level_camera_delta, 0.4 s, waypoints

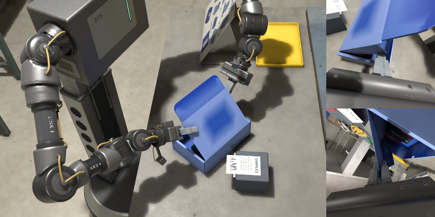R -14 1103 871, 86 33 40, -50 71 50, 7. L 113 1130 1043, -50 71 -50, -71 -1 70, 0. Base. Camera 1259, -8 75 66, 99 11 0

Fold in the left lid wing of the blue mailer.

R490518510486500486493 L496520504499500500500 B500500500
